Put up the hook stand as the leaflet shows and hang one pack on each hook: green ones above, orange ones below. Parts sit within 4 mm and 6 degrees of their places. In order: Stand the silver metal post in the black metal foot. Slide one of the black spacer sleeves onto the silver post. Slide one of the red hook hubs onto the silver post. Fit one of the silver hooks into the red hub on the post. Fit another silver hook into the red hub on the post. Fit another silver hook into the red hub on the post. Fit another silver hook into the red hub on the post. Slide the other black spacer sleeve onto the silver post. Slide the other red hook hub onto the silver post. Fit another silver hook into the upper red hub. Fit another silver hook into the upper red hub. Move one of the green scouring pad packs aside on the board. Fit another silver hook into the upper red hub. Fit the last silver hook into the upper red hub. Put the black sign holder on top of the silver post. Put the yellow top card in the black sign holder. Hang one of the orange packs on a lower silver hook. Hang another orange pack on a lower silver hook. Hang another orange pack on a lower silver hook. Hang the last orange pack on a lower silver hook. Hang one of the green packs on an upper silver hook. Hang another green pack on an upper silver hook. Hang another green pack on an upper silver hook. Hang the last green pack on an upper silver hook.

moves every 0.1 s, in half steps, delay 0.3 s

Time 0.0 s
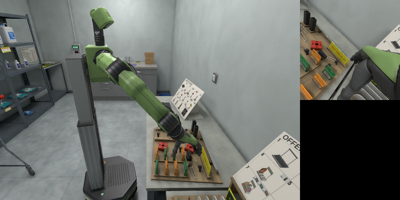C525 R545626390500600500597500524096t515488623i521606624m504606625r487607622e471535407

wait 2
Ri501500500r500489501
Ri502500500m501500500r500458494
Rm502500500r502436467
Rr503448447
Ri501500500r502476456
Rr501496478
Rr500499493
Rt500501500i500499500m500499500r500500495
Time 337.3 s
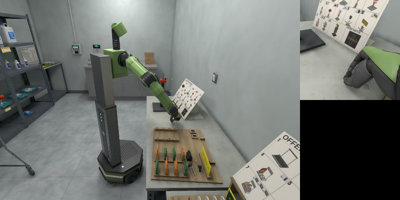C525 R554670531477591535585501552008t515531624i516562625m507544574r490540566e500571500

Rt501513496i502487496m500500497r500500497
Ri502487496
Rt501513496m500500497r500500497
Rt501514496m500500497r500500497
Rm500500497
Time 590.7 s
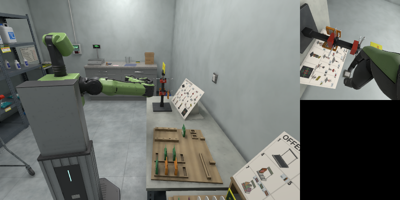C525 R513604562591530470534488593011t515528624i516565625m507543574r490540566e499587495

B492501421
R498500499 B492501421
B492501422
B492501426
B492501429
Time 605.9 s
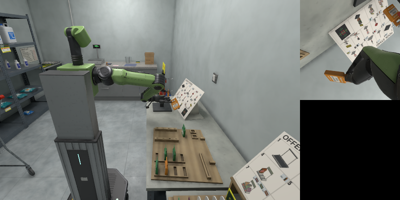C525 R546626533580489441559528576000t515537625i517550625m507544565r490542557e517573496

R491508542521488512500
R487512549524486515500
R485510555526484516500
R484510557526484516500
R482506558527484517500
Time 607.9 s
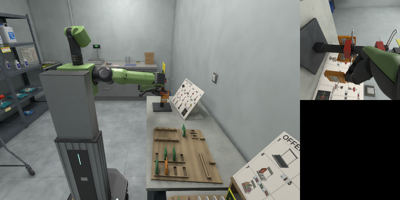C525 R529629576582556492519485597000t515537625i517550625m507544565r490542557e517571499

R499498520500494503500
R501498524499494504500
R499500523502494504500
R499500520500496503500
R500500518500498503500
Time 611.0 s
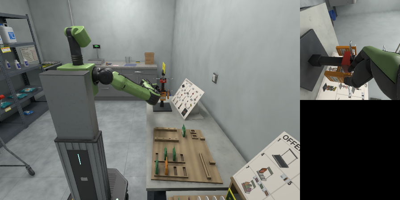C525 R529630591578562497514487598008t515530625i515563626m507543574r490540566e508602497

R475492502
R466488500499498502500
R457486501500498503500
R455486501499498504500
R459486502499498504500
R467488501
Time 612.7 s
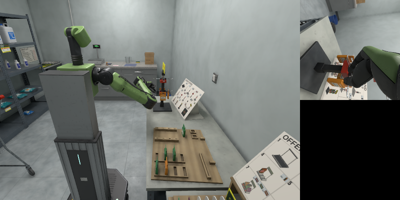C525 R516626589576565497513490599008t515530625i515563625m507543574r490540566e502612500

R500498497 B469502439
R498498499500502500500 B465502431
B463502427
R498498496 B461503424
B460503421
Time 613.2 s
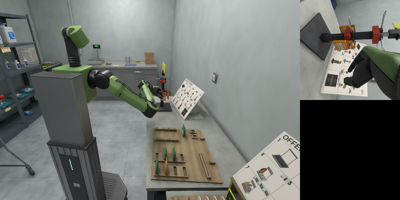C525 R532626552574565484530489595008t515530625i515563625m507543574r490540566e503612466

B460503424
B461503425
B464503429
B467502436
B471502443
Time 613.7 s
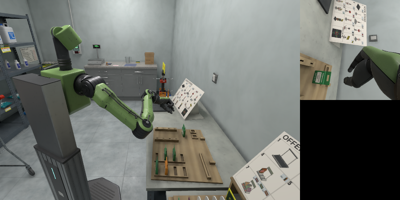C525 R544626486566565463557489582008t515530625i515563625m507543574r490540566e491612413

B475502451
R502500504 B480501461
R502500504 B485501473
R500500506 B491501483
R500500506500500500500
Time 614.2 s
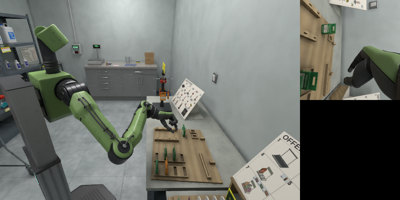C525 R538626432555565448574489566008t515530625i515563625m507543574r490540566e470612374

hold
hold
hold
hold
R498498499 B500500500
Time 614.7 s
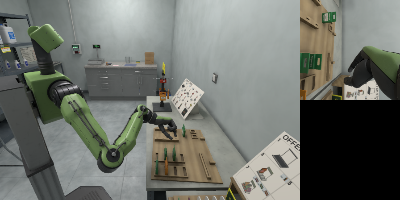C525 R535626421553565446577489562008t515530625i515563625m507543574r490540566e464612366

R500492500e500492500
R500480503e500480500
R499466502e500466500
R498456499e500458500
R498448499e503454500
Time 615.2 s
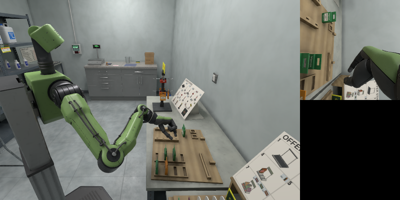C525 R535625421553565446578489562008t515530625i515563625m507543574r490540566e464612366

R500446500e503454503
R500448500e502454501
R501454498e500454500
R501454498e501454498
R498454499e500454500
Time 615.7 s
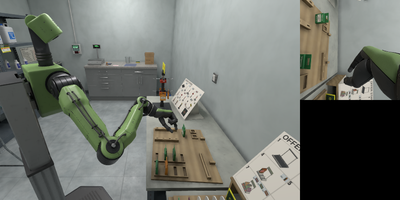C525 R535613421553565445578489562008t515530625i515563625m507543574r490540566e465601367

R498454499e500454500
R500454500e500454500
R500454500e500454500
R500454500e500456500
R500454500e501454498
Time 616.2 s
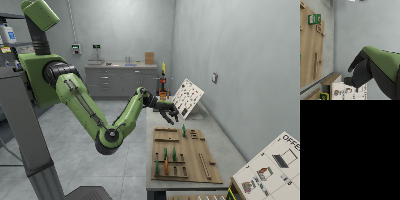C525 R535601421553565445578489562008t515530625i515563625m507543574r490540566e465588367

R500456500e500454497
R498462499e498456496
R498474499e497464495
R500488500e497482497
hold
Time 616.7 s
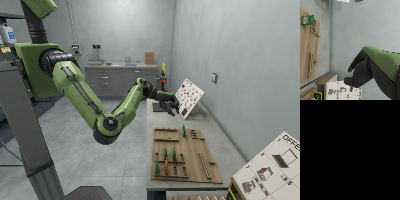C525 R536588422553565445578489562008t515530625i515563625m507543574r490540566e465576367

hold
hold
hold
R504512501508502499500t500499499i500502500
R510528501518504500500t500498499
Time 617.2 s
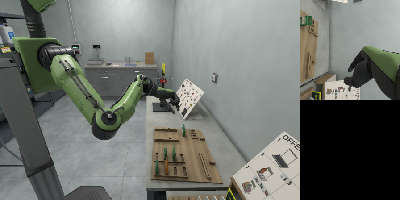C525 R536585421553565446577489562008t515530625i515563625m507543574r490540566e464571366

R515544497526506501500t500498500i500502500
R515554497530506502500
R514558496534506503500
R511558493534506503500
R508556491533506504500
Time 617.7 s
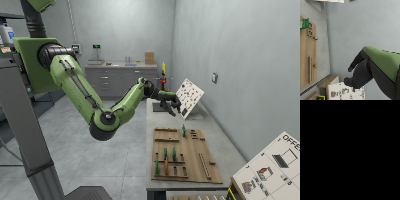C525 R537591421551571452579482558010t515529624i515564625m507543574r490540566e463571364

R505554491532506506500
R502552488533506507500
R500552484532506509500
R498550480531506510500
R497548479532508511500
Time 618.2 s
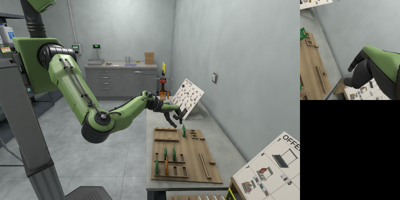C525 R540607420546585473583469546011t515528625i515565625m507543574r490540566e460568358

R494546479532508511500
R491544477531508513500
R489542475530508514500
R486538473528508516500
R485536472528508516500
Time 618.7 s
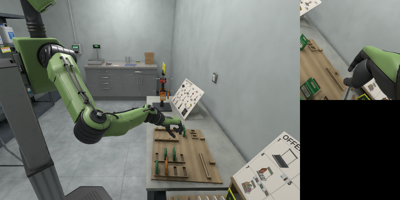C525 R539621416537593498589466530011t515528625i515565625m507543574r490540566e457564353

R485534472527510517500
R483530470527510517500
R482528469526510519500
R480526468525512521500
R479524466525512521500
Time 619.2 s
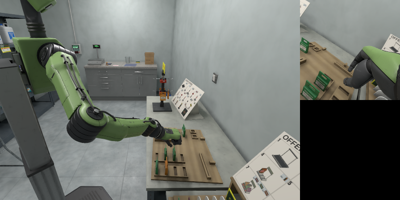C525 R535632409523595521595473514011t515528625i515565625m507543574r490540566e456559349

R479522466523512522500
R477520468522512521500
R481514473517508517500
R488508480511506512500
R493504489505504507500
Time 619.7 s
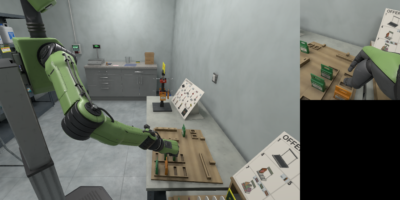C525 R529639401509590542600490499011t515528625i515565625m507543574r490540566e455554346

hold
hold
hold
R500500500
R500510500e500512500
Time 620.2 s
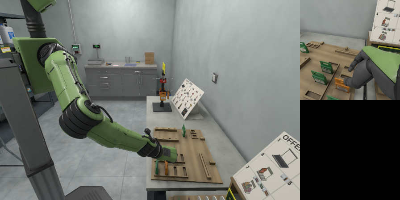C525 R526642397503587550600500494011t515528625i515565625m507543574r490540566e455552345

R500526500e500528500
R502540501e497544500
R502548501e494554500
R502550501e494556500
R502544501e499546502
R502532501e506530500
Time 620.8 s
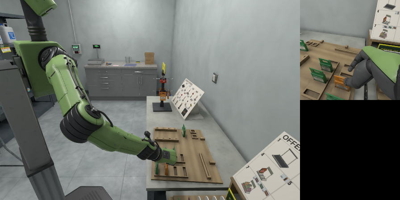C525 R526647397503587550600500494011t515528625i515565625m507543574r490540566e455557345

R500516500
hold
hold
hold
hold
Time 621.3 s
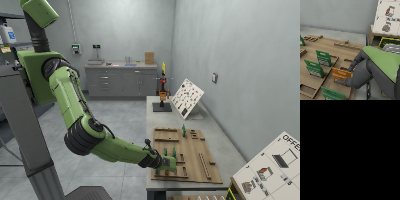C525 R526657397503587550600500494011t515528625i515565625m507543574r490540566e455567345

R502500501t500504500i500498500
Rt500506500i500496500
hold
Rt499505500i500496500
Rt500505500i501496500
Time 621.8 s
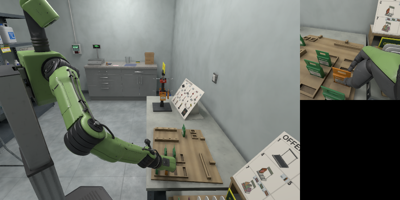C525 R526657397503587550600500494009t515530625i515564625m507543574r490540566e455567345

Rt500505500i501496500
Rt500505500i500496500
Rt500505500i500496500
Rt500505500i500496500
Ri501495500
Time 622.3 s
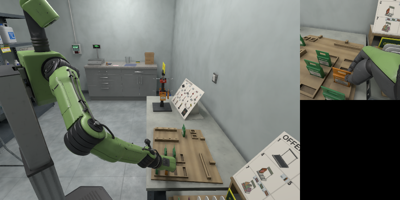C525 R526657397503587550600500494000t515538625i516558625m507543574r490540566e455567345

Rt500504499i500497499
Rt500508497i501493497m500500497r500500498
Rr500500497
Rt501509497i502492497m500500497
Rm500500497r500500497
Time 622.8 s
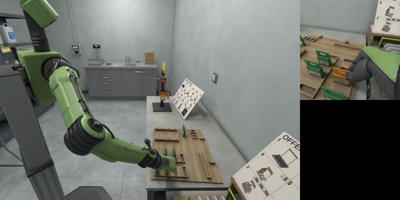C525 R526657397503587550600500494000t515541625i516555626m507543574r490540566e455567345

Rm500500497r500500497
Rm500500497
Rm500500497r500500497
R499492502e500492500
R499474502m500500497r500501498e500476500
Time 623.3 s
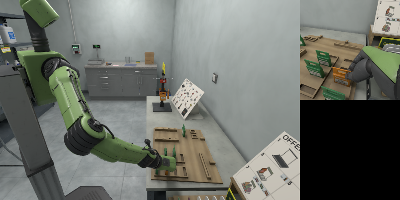C525 R526657397503587550600500494000t515542625i517555626m507544569r490540561e455567345

R500458500e502458501
R498452499e503450500
R497454500m500501499r500501499e500454500
R499464502e496466499
R500482500e496484499
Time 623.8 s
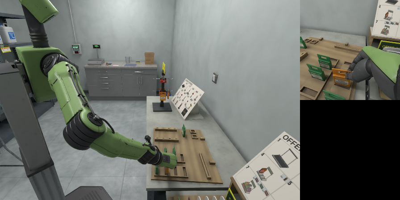C525 R526650397503587550600500494000t515542625i517555626m507544565r490541558e455562345

Re497496500
hold
hold
hold
R518480507500496494500
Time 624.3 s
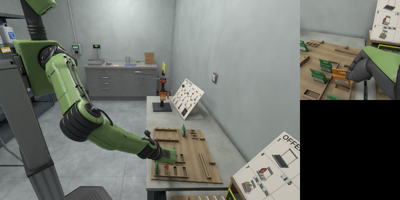C525 R526644397503587550600500494000t515542625i517555626m507545564r490542557e455555345

R540462515498492490500
R559444520496488486500
R569432524496486483500
R572424526495484481500
R566420527497486479500
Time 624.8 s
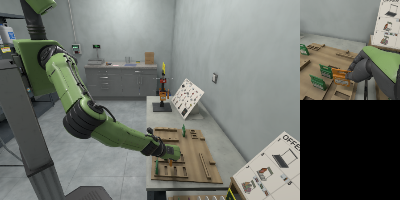C525 R532639399505587549600496498000t515542625i517555626m507545564r490542557e457553345

R565418526497488479500
R562416526495486481500
R558418525495488481500
R549424526495492481500
R518468525499506489500
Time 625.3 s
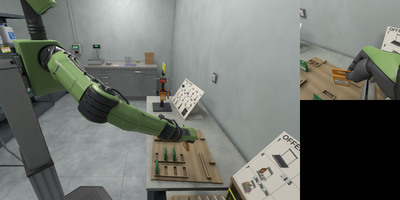C525 R551618406514587546597478512000t515542625i517555626m507545564r490542557e467543350

R484512526503522497500t502508498i500492498
R465530526506530500500
R460528526506530500500
R454526530506530502500
R450522529505530504500
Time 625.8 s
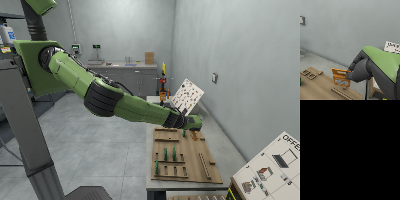C525 R556609412525586544595469507000t515542625i516555626m507545564r490542557e470540352

R446514527503528505500
R443508525505528507500
R438502524505528507500
R435500521504528508500
R432498519502526510500
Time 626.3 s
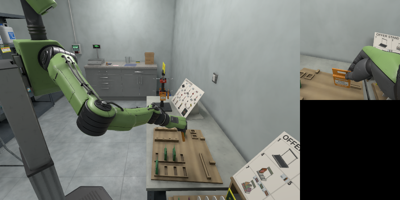C525 R544615420534585539594472479000t515542625i516555626m507545564r490542557e463555351

R429496516502526510500
R426492514501526511500
R423490511503524513500
R420486511501524514500
R420484508503524515500
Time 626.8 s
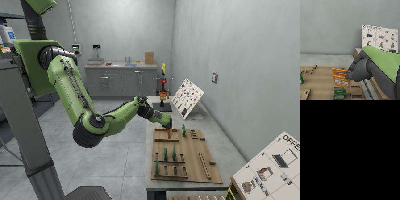C525 R525614425536587533587481455000t516542625i516555626m507545564r490542557e456568353

R417480506501522517500
R415480502501520517500
R430482499501516514500
R451488496499512510500
R477494496
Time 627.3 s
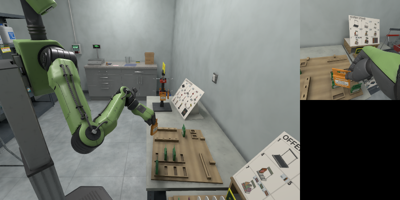C525 R503609427530591528577494437000t516542625i516555626m507545564r490542557e449581360

R493500499
hold
hold
B500500501
B503500506
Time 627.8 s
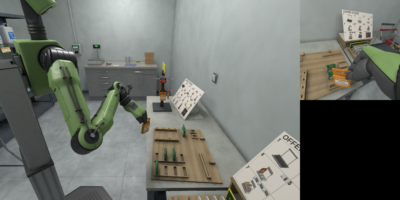C525 R494607426526593527573499431000t516542625i516555626m507545564r490542557e446587363

B508500516
B514500528
R505500507499500502500 B520501540
B525501551
B529502558
R499500504 B533502565
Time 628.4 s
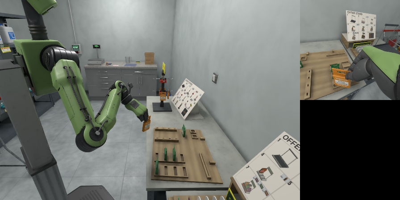C525 R496606433525593528576499435000t516542625i516555626m507545564r490542557e450587369

B536502571
B538503575
B539503579
B539503578
B538503576
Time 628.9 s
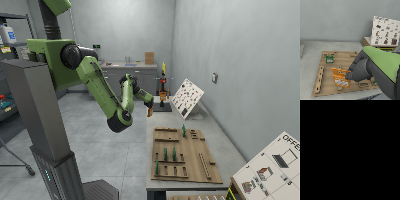C525 R502606475518593532589499454000t516542625i516555626m507545564r490542557e472587403

B537503572
B535502568
B531502561
B527502554
B522501544
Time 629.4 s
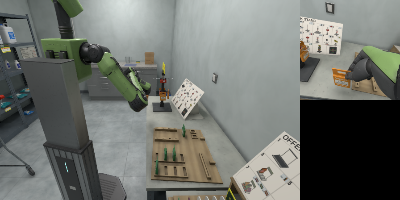C525 R495607530508593536598499481000t516542625i516555626m507545564r490542557e487588451

B517501533
R500498494 B511501523
B506501512
R502500494
hold
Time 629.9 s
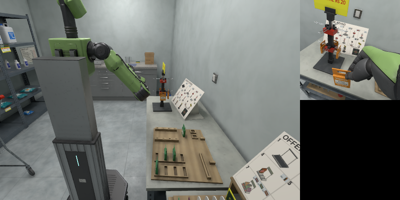C525 R482607562501593536600499500000t516542625i516555626m507545564r490542557e489588483

hold
hold
R499500502500500500500t501508497i502491497
hold
hold
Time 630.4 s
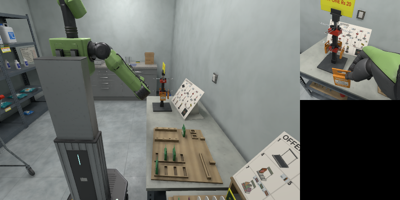C525 R481607565500593537600499502000t516542625i516555626m507545564r490542557e490587486

hold
R500502500 B500500500
R500514500e500514500
R500530500e500532500
R500542500e500542500
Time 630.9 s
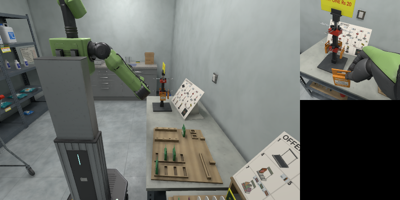C525 R481607565500593537600499502000t516542625i517555626m507545564r490542557e490587486

R499542502e499544502
R497534500e500540503
R497518500e500524503
hold
R500500500
